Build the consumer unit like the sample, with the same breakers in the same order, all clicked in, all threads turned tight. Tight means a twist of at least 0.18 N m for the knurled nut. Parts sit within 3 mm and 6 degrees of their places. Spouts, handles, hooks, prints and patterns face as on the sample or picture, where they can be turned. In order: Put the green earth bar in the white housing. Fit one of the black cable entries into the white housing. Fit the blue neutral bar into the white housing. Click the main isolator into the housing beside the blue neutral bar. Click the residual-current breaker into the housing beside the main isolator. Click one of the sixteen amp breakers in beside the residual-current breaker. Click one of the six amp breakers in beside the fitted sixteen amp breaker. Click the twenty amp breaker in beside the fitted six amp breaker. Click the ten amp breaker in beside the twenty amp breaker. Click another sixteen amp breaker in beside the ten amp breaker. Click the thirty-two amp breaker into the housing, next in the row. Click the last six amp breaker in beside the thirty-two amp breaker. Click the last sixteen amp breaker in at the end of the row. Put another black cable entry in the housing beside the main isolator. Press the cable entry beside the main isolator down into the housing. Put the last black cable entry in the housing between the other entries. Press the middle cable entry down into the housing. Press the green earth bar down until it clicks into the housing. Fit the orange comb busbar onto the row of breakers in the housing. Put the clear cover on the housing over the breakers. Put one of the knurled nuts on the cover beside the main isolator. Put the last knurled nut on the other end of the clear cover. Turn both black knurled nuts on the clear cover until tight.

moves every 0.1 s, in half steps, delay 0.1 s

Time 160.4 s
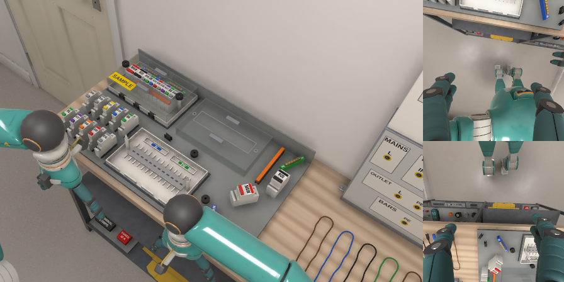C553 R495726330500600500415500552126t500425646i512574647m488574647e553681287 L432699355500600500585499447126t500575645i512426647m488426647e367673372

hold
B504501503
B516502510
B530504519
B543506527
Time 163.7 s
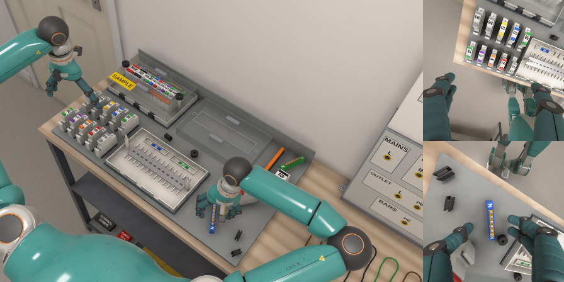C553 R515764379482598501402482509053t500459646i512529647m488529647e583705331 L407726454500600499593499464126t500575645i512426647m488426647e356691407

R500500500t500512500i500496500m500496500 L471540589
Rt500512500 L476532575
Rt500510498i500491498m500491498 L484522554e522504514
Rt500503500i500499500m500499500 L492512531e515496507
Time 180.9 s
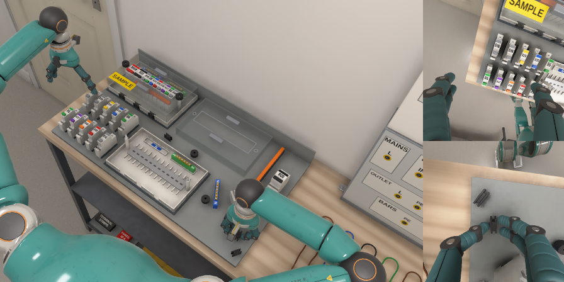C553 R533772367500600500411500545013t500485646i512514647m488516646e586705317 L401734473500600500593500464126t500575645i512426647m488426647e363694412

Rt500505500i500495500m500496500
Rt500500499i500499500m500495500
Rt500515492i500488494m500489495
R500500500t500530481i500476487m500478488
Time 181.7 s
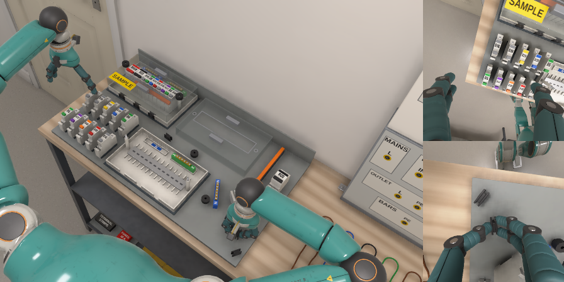C553 R532769368500600500411500545004t500490644i512511646m488512646e586704319 L401733472500600500593500464126t500575645i512426647m488426647e363694412

R434478531500464500500t500536473i500468481
R424482537500448500500
R415486540500436500500
R407488545500426500500
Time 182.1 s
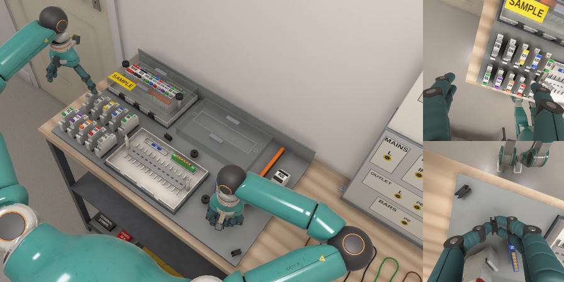C553 R519765374500600500402500521004t500490644i512511646m488512646e581704334 L401733473500600500593500464126t500575645i512426647m488426647e363694412

R401488546500422500500e432502609
R404490545500424500500e425498597
R404490545501424503500
R407490545501424503500
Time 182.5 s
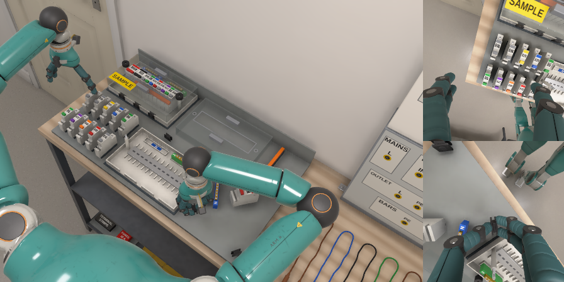C553 R496762385500600499409500458004t500490644i512511646m488512646e563705362 L401733473500600500593500464126t500575645i512426647m488426647e363694412

R412492541502434501500
R421496537502450501500
R438506529500470500500
R453516522500484500500e454504527
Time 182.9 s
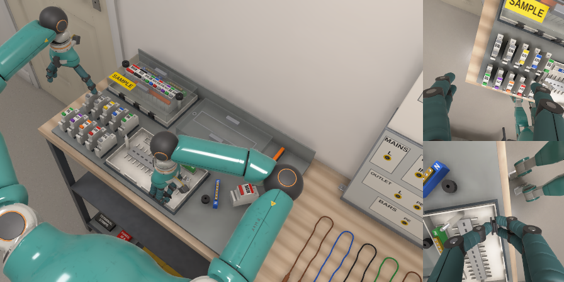C553 R477761394500600499437499423004t500490644i512511646m488512646e546707374 L401734473500600500593500464126t500575645i512426647m488426647e363694412

R474522511
R492522505
R500516500
R501508498
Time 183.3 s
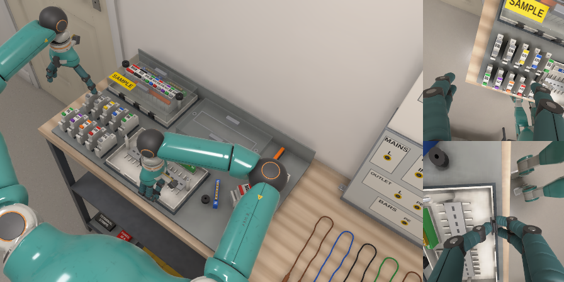C553 R472765397500600499440499420004t500490644i512511646m488512646e543708376 L401733473500600500593500464126t500575645i512426647m488426647e363694412

hold
hold
hold
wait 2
R502500501497502505500
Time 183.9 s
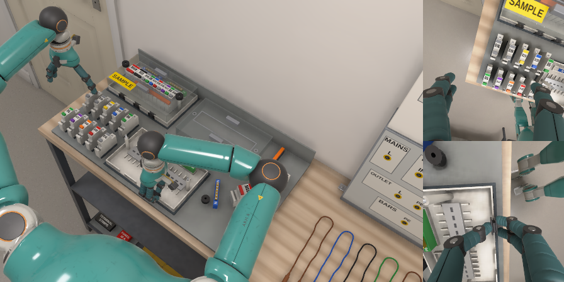C553 R472766396500600499440499420004t500490644i512511646m488512646e543709376 L401733473500600500593500464126t500575645i512426647m488426647e363694412

R502500504493504507500
R502500504491504506500
R501500503491504506500
R501502503
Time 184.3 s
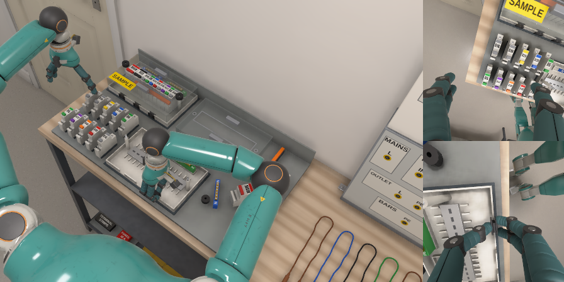C553 R472766397495600493438491422004t500490644i512511646m488512646e545711375 L401733473500600500593500464126t500575645i512426647m488426647e363694412

R499504502
R498506499
R500508500
hold
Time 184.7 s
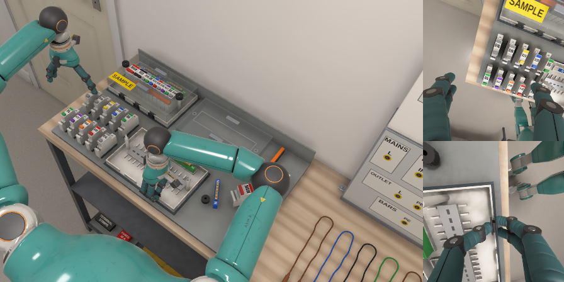C553 R472767397494600492438490422004t500490644i512511646m488512646e545712376 L401733473500600500593500464126t500575645i512426647m488426647e363694412

hold
Rt500536474i500468480
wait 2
R498500499
R497500501
R497504501
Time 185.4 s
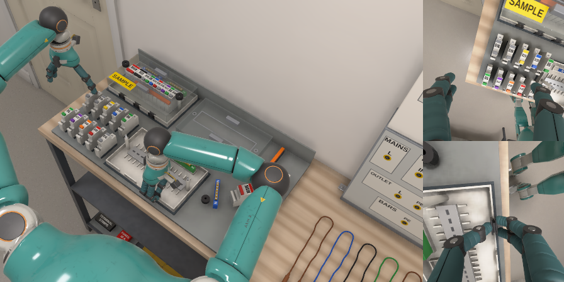C553 R472767397494600492438490422004t500490644i512511646m488512646e545712376 L401733473500600500593500464126t500575645i512426647m488426647e363694412

R500508500
R500512500
R500514500
R500518500
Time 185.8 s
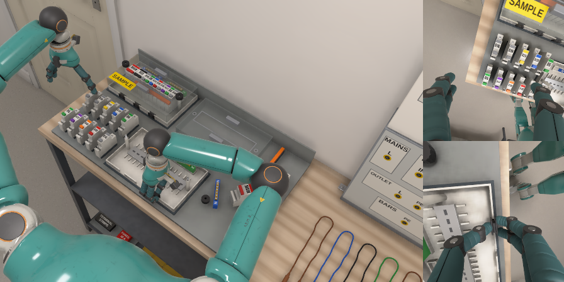C553 R472768397494600492438491422004t500490644i512511646m488512645e545713376 L401733472500600500593500464126t500575645i512426647m488426647e363694412

R500522500
R500516500
hold
hold
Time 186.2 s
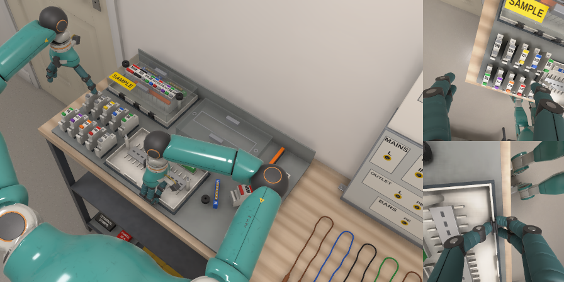C553 R472770397494600492438491422004t500490644i512511646m488512645e545714376 L401733472500600500593500464126t500575645i512426647m488426647e363694412

R500512500502502501500
R499520497504502500500
R499522497t500535475i500467480m500470482
R500520500
R500522500
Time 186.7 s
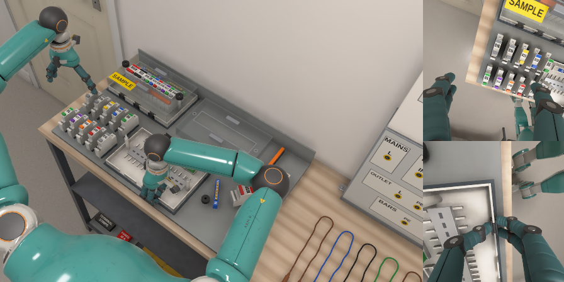C553 R472772397494600495437492423004t500490644i512511646m488512645e546715376 L401733472500600500593500464126t500575645i512426647m488426647e363694412

R501520498t500536473i500469482m500470483
R501512498
R500504500
R500500500
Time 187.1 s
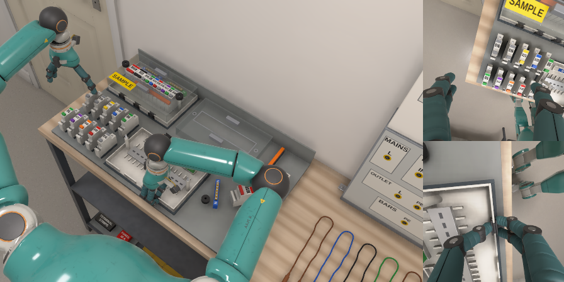C553 R472772397494600494437492423004t500491644i512511646m488512645e546715376 L401734473500600500593500464126t500575645i512426647m488426647e363694412

R500496500
hold
R500496500
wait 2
R500500500t500529481i500475487m500477488
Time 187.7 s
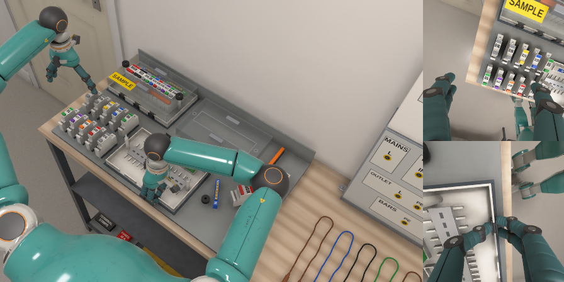C553 R472771397494600494437492423004t500491644i512511646m488512646e546714376 L401733473500600500593500464126t500575645i512426647m488426647e363694412

Rt500511495i500491497m500492497
Rt500499500i500501500m500501500
R500496500t500498500i500502500m500502500
R500486500500502500500t500497500i500503500m500503500
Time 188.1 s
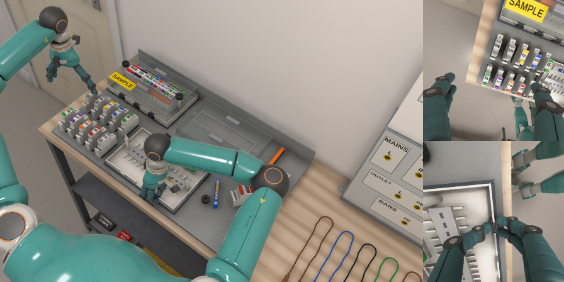C553 R472771397494600494437492423009t500488644i512513647m488514646e546714376 L401733473500600500593500464126t500575645i512426647m488426647e363694412

R502472501500506500500t500497500i500503500m500503500e499478497
R504460500499520497500t500494500i500505500m500504500e502464494
R507454500498536496500t500495501m500503500
R512458500497554493500t500496501
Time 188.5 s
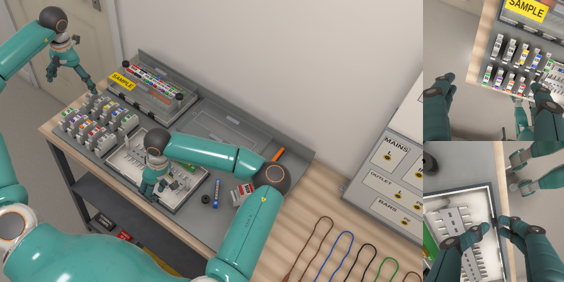C553 R473763397495600495426493433018t500483645i512518647m488518646e546708375 L401733473500600500593500464126t500575645i512426647m488426647e362694412

R515464503497568493500
R518468502498574492500t500498500
R519474500498576492500t500499500e506466487
R522478502498578492500e507466485
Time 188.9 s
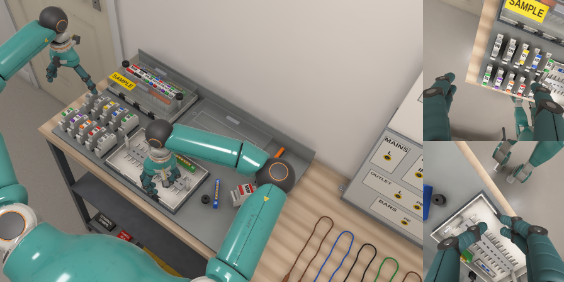C553 R477756397498600495402497482021t500480645i512519647m488519646e547701372 L401734473500600500593500464126t500575645i512426647m488426647e363694412

R524480504498578492500e507470485
R527482503500576493500e510474485
R528486501501576491500e513478484
R529488502503576492500e511476483
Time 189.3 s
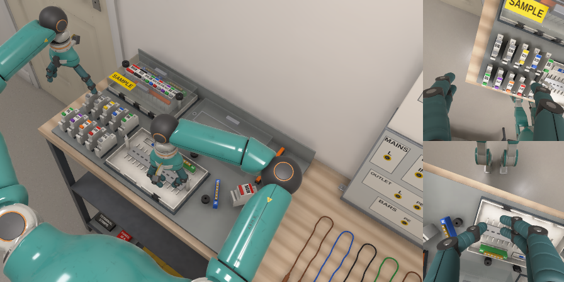C553 R483752398502600496408503539021t500480645i512519647m488519646e549695369 L401733473500600500593500464126t500575645i512426647m488426647e363694412

R529492502503576492500e511478483
R529494502503576492500e511480483
R531496503503576492500e511480483
R530494505504576493500
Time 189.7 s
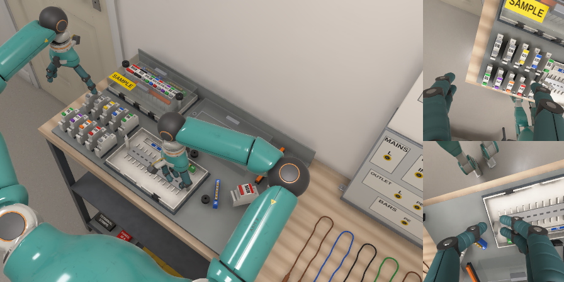C553 R489750398505600496445507584021t500480645i512519647m488519646e551690365 L401733473500600500593500464126t500575645i512426647m488426647e363694412

R531496503504578493500
R531500503505578492500
R531500503507576493500
R531500503507576493500e509482482
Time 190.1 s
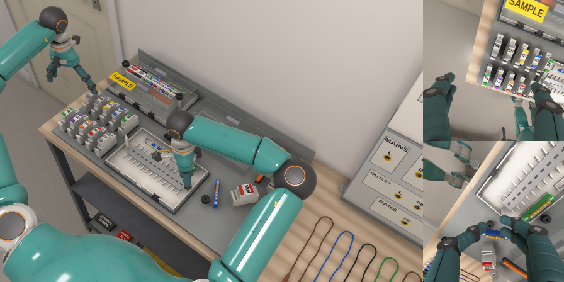C553 R496750399508600496502504600021t500480645i512519647m488519646e554688362 L401733473500600500593500464126t500575645i512426647m488426647e363694412

R531500503507576493500e507480481
R531502503509576494500e508486484
R531504503510576492500e508486484
R532504502510576492500
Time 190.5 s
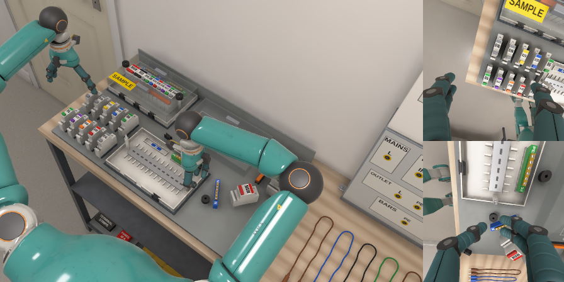C553 R503750400512599497556496582021t500480645i512519647m488519646e556684358 L401733473500600500593500464126t500575645i512426647m488426647e363694412

R529504502509576494500
R529506502512576493500
R531510503512576493500
R533516505512574493500e506490487
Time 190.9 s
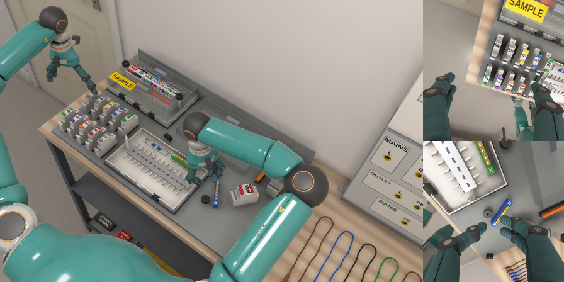C553 R510752400515599497592487537022t500480645i512519647m488519646e558683355 L401733473500600500593500464126t500575645i512426647m488426647e363694412

R533522505513570494500
R529534502510556495500
R523546501507542497500
R513544501504522498500
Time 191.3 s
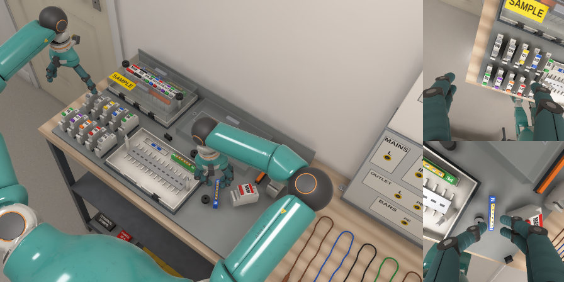C553 R517759401517598497598482494022t500480645i512519647m488519646e560683354 L401733472500600500593500464126t500575645i512426647m488426647e363694412

R504532500
R500516500
hold
R500500500
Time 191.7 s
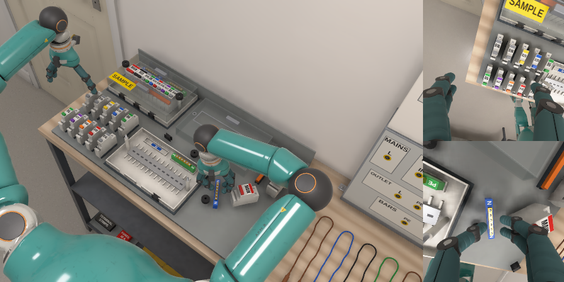C553 R517764401518598497598482491021t500480645i512519647m488519646e560685355 L401733473500600500593500464126t500575645i512426647m488426647e363694412

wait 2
R498506499502500501500
R498514499503500499500
R498524499
R497530501
